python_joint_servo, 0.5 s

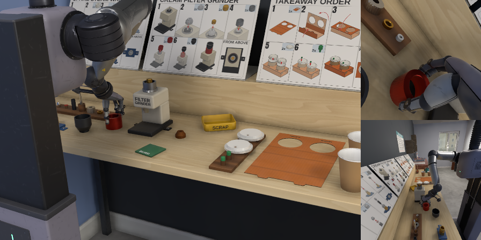R joints 103 -12 41 101 53 57 -45, 423 111 36, 0 0 -100, 100 -1 0, 52, tips 13 3 106, 20 68 105, 4 68 105, -8 35 49. Torso joints 829. Base. Camera -827 -889 603, 81 47 -35, 49 -87 -5
arm.servo_j([1.796, -0.204, 0.718, 1.754, 0.923, 0.997, -0.788])
arm.gripper.move(0.052)
arm.move_thumb(0.013, 0.003, 0.106)
arm.move_index(0.020, 0.068, 0.105)
arm.move_middle(0.004, 0.068, 0.105)
arm.move_ring(-0.008, 0.035, 0.049)
torso.move(0.829)
base.move(0.000, 0.000, 0.000)

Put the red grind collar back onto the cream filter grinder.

arm.servo_j([1.903, -0.154, 0.761, 1.836, 0.967, 0.979, -0.844])
arm.gripper.move(0.038)
arm.move_thumb(0.015, 0.034, 0.102)
arm.move_index(0.019, 0.052, 0.102)
arm.move_middle(0.004, 0.054, 0.101)
arm.move_ring(-0.008, 0.036, 0.047)
